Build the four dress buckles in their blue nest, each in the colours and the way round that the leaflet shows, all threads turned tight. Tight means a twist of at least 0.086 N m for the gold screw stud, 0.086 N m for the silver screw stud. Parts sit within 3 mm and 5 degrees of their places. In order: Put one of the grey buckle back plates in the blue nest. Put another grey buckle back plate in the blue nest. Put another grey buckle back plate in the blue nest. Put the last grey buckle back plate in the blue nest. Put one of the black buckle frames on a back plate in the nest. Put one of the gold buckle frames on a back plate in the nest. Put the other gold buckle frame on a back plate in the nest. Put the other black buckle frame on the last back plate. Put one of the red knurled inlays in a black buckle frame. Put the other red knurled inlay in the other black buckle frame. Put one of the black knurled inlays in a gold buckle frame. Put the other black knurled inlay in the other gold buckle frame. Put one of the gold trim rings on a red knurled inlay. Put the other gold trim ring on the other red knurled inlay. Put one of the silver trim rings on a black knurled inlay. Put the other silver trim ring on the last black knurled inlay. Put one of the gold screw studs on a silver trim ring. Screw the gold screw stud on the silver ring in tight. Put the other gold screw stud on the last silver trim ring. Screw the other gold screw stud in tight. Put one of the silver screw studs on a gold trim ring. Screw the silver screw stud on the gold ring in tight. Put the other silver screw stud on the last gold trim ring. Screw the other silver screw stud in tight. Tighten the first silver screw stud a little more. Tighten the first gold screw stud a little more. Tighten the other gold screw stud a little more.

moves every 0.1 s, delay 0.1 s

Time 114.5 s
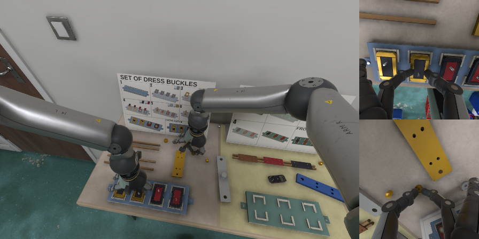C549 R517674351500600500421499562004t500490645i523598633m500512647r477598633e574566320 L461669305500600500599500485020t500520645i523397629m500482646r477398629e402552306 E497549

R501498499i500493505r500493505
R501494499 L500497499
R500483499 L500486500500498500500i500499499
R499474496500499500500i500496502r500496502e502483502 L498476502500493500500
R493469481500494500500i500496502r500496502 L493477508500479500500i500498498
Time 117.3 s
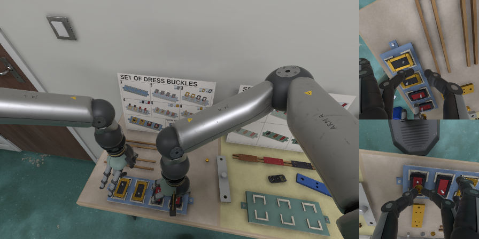C549 R497661299500600500400500497004t500490645i523582643m500511647r477582643e560560323 L450659320500600500556500583020t500520645i523399631m500482646r477398629e391548299 E497549

R503513496
R502510498
R501508499
R500507499
hold
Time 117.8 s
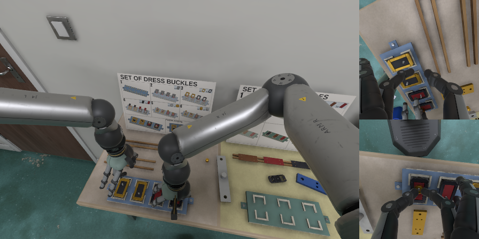C549 R498668298500600499400500497004t500490645i523582643m500511647r477582643e559565322 L450659320500600500556500583020t500520645i523399631m500482646r477398629e391548299 E497549

hold
hold
R501499499 Lt500499500i500498498m500501500
R501498499t500502499i500505498m500494498r500505498 Lt500498499i500499499m500504499r500501501
Rt500496500i500513492m500501499r500511494 Lt500499500i500498498m500501500r500499500
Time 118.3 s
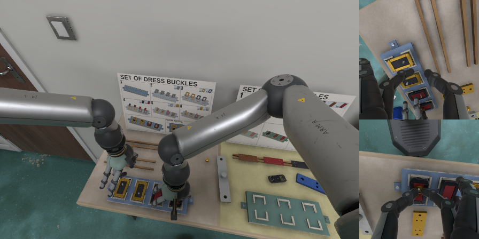C549 R497668298500600500400500497004t500489645i523582642m500511647r477582642e559565322 L450659320500600500556500583019t500520645i523400631m500483646r477398629e391548299 E497549

R501496499t500492500i500518488m500505500r500517489 L502499500500499500500t500498499i500498498m500503499r500500501
R504487499501501500500t500492500i500515489m500507500 L506499506500492500500t500495499i500501500m500507498r500504504
R510479499501502500500r500510492 L510499513500483500500t500500501i500496496m500499501r500501500
R528480498500507500500t500497500i500504497m500503500 L517499521500473500500t500501501i500497498
R547486496499511500500t500499500m500501500 L522500528500465500500i500495495r500497497
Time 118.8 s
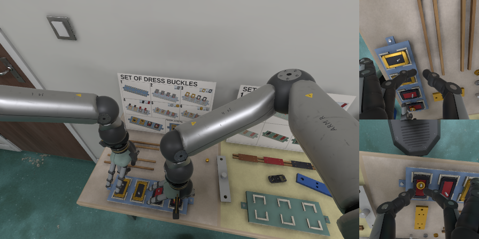C549 R501662298500600501400500499017t500482645i523601630m500517646r477600631e562562323 L453659324500600500541500591013t500517644i523402633m500486646r477400632e393549301 E497549

R558492495500513501500e560491491 L525500532500460500500r500498498
R561497495500514500500e562492486 L525500532500459500500m500499500
R559499494500514500500e562494480 L525499532501459499500
R554499494500513500500e559496475 L523500532501459500500
R541499496500510499500e547499478 L523500532501459500500r500497498
